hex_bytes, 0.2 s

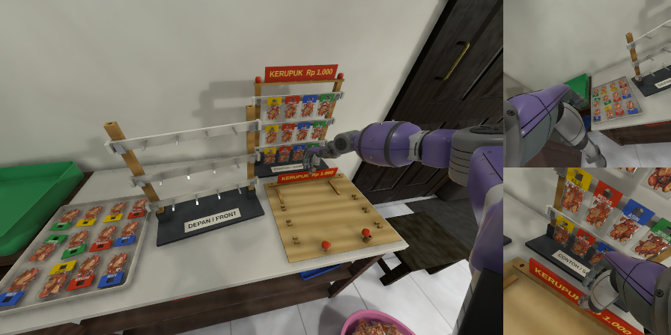R 248 477 558, -12 99 -4, -27 1 96, 20, tips 15 29 124, 21 65 126, 4 65 125, -12 65 122. L -426 135 -51, 0 100 0, 53 0 -85, 96, tips 15 12 123, 21 -106 124, 4 -106 125, -13 -107 122. Base. Head -32 40. Camera 1275, 0 64 77, 100 0 0

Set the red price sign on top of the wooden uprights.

7E88028BC8078037D2C96800800800800800800800800800800800800800800800800800800000800800800800800800800800800800800800800800800800800
